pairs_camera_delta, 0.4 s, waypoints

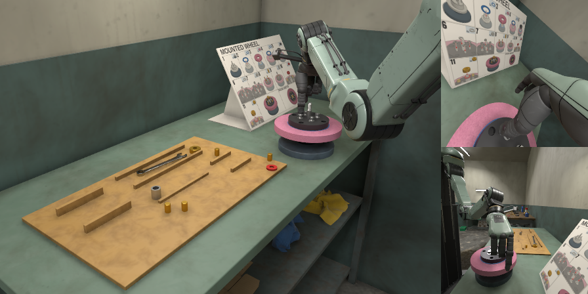R 264 -139 1228, 1 90 44, 29 -42 86, 60, tips 22 2 149, 20 110 150, 8 53 90, -13 49 79. Base. Camera 493, 0 -91 -41

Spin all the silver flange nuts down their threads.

position x=+21 y=+0 z=+0 rotation rx=+0.2 ry=-0.1 rz=-0.1 grip=-1 thumb thumb_x=-5 thumb_y=+1 thumb_z=+0 middle middle_x=+0 middle_y=+0 middle_z=+0 ring ring_x=+0 ring_y=+0 ring_z=+0 | base forward=+0 left=+0 turn_left=+0.0
